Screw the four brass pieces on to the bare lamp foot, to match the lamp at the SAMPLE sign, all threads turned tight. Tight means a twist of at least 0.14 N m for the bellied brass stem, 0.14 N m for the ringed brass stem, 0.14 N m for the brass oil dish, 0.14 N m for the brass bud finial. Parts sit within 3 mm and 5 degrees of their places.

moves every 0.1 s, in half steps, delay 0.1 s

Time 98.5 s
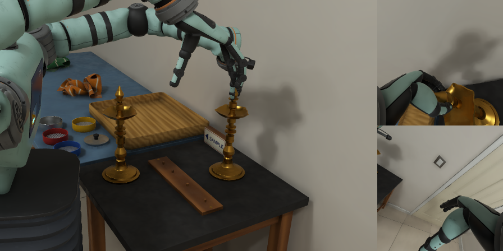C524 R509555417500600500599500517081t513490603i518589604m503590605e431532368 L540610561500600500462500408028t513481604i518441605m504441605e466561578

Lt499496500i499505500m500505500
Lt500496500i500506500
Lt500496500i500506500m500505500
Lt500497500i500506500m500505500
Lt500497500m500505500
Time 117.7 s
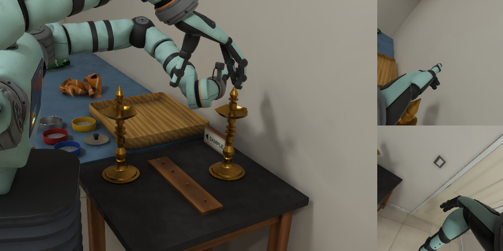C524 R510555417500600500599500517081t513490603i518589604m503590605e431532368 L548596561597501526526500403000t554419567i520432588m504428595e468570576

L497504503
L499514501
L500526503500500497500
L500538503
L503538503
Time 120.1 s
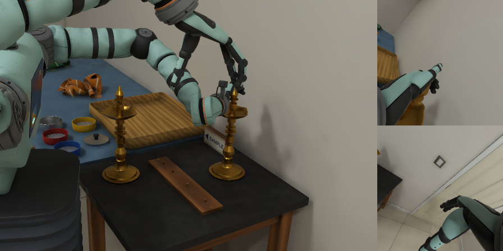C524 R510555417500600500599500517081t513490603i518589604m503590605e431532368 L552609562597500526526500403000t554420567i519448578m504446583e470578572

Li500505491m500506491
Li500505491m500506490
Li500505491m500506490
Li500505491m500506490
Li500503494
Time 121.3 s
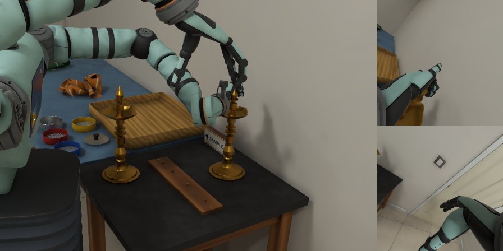C524 R510555417500600500599500517081t513490603i518589604m503590605e431532368 L552609563597500526526500403000t553419567i519458560m504458564e470578572

L496506501
L497510503i500500496
L498514504t497499500m500501495
L498516504i500500496
L499516501499508499500
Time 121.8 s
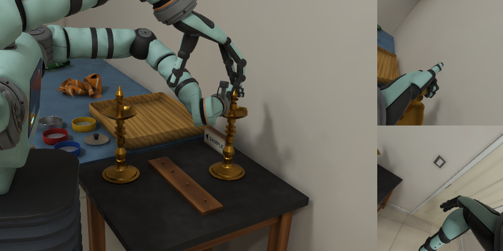C524 R509555416500600500599500517081t513490603i518589604m503590605e431532368 L552609563597501526526501403000t556420567i519459559m504459563e470578572

L499516496500524497500i500500496m500501495
L497514494499534496500
L496514493499538496500
L495514491499540496500m500501495
L495514491499540496500e486476524
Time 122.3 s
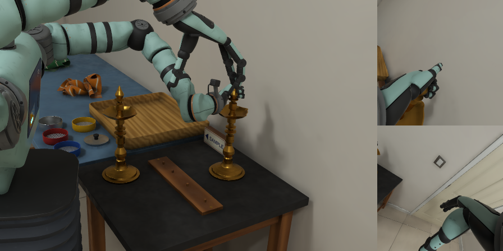C524 R509555416500600500599500517081t513490603i518589604m503590605e431532368 L552609559600501493493500400000t555420567i519459559m504460561e467571579

L493514493499540496500
L493514493499540496500
L492514494499540496500m500500495
L490514495497540497500
L490514495497538497500
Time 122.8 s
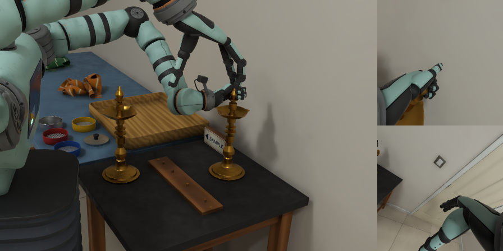C524 R509555416500600500599500517081t513490603i518589604m503590605e431532368 L551610555593501462462501407000t555420567i519459559m504461561e462563585

L490514495497540497500
L489512497496540498500e478510532
L489512497494540497500
L487512498496540496500
L486512500497540497500e479524530
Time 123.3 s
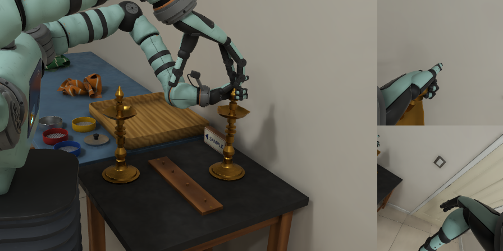C524 R509555417500600500599500517081t513490603i518589604m503590605e431532368 L548609551574501433433501426000t555420567i519459559m504461561e457561591

L489514500497532500500
L493512504497518500500
hold
hold
hold
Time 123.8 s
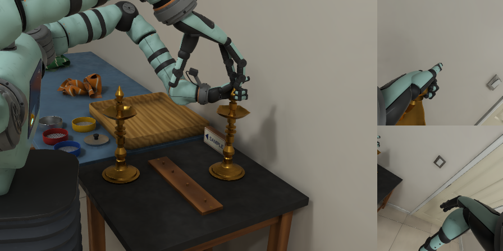C524 R509555416500600500599500517081t513490603i518589604m503590605e431532368 L547610550564502423423502436000t555420567i519459559m504461561e455562594

L493512504494518500500
L487512501494534500500
L486512502494538500500
L486512502496540498500
L484512504497540500500
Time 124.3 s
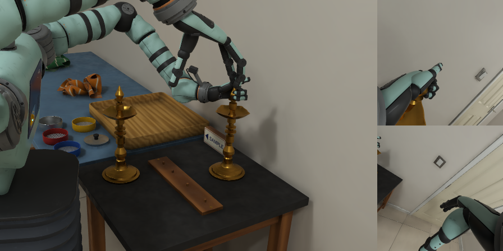C524 R509555417500600500599500517081t513490603i518589604m503590605e431532368 L544610549542501409409502458000t555420567i519459559m504461561e453564595

L486512505496540501500e504528502
L487512507496540501500m500500495e511530495
L488512508496538501500
L491512505496526501500
hold
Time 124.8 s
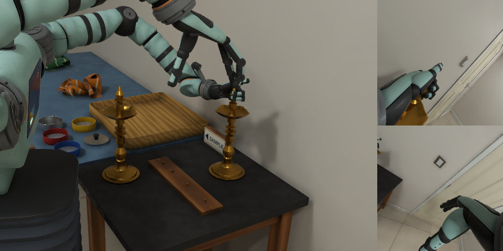C524 R509555416500600500599500517081t513490603i518589604m503590605e431532368 L540610549513503401401502487000t556421567i519459560m504462560e455566594

Lm500500495
hold
L500510506493506501500m500500495
L497510506493518501500
L491510505494532503500m500500495
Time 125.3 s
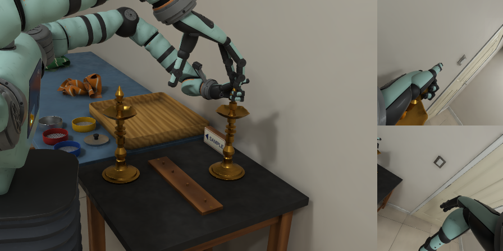C524 R509555416500600500599500517081t513490603i518589604m503590605e431532368 L539610549508502400400502492000t556421567i519459560m504463559e456568594

L490510507494538503500
L490510507494540503500
L489510505496540504500m500500495
L490510504497536503500
L493510501494524503500m500500495
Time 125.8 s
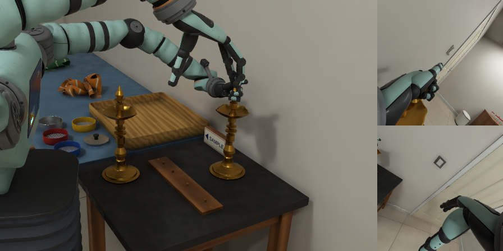C524 R509555417500600500599500517081t513490603i518589604m503590605e431532368 L535610551476503403403501524000t556421567i519459559m504464556e461576588

L494508497494512503500
Lm500499496
L496508496m500499496
hold
Li500500496
Li500499504m500499508
Li500489520m500487529
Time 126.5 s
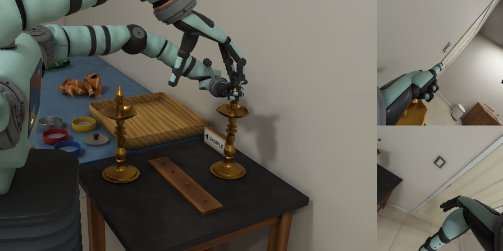C524 R509555417500600500599500517081t513490603i518589604m503590605e431532368 L535610551473503404404502527000t556421567i519459560m504465554e462578587

Li500480525m500469537
L496506493496504504500i501475521m500468528
Lm500477512
Lm500489503
Li500497501
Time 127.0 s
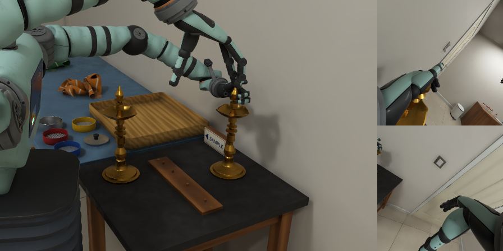C524 R509555417500600500599500517081t513490603i518589604m503590605e431532368 L535611551472503404404501528000t558422567i519434587m504433593e462579587

Lt495497500
L496500498
L498494504t494497500
L503490509t493497500
L501482513t495497500
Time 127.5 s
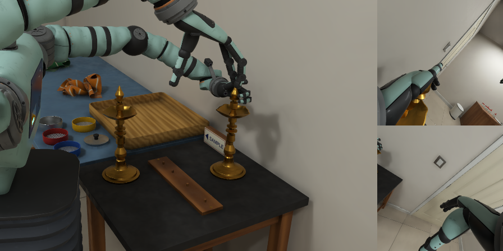C524 R509555417500600500599500517081t513490603i518589604m503590605e431533368 L536610552471502404404501529000t554420567i519433588m504430593e462580586

L500468514t500499500
L498454513t503501500
L500440511
L502430511
L506430519t501501500
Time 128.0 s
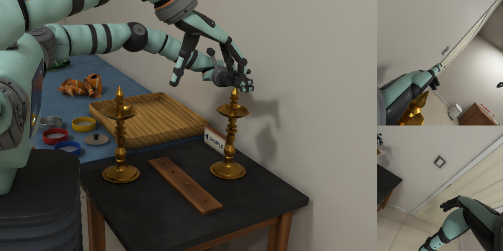C524 R509555417500600500599500517081t513490603i518589604m503590605e431533368 L537598556471501404404500529000t553419567i519433588m504430593e461573588

L509434522
L509450519
L505468511
L500482506
hold
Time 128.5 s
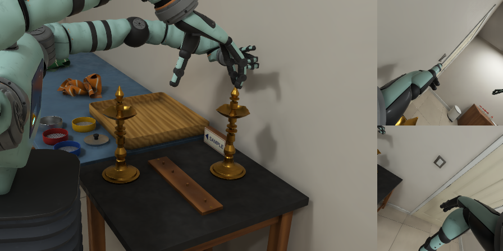C524 R510555417500600500599500517081t513490603i518589604m503590605e431533368 L540585561471501404404500529000t554420567i519433588m504430593e463572586

hold
hold
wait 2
L494498497
hold
hold
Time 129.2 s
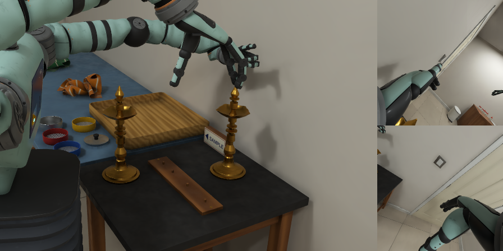C524 R510555417500600500599500517081t513490603i518589604m503590605e431533368 L540585560471500404404500529000t554420567i519433588m504430593e462572586

hold
hold
L496498498
hold
hold
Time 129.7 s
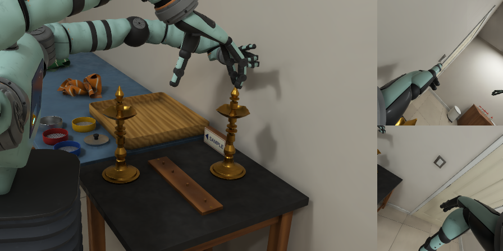C524 R509555417500600500599500517081t513490603i518589604m503590605e431533368 L540585560471500404404500529000t554420567i519433588m504430593e462572586

hold
hold
hold
hold
hold
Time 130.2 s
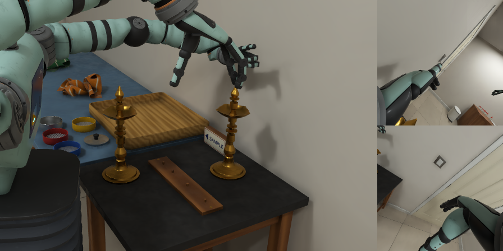C524 R509555417500600500599500517081t513490603i518589604m503590605e431533368 L540585560471500404404500529000t554420567i519433588m504430593e462572586

done
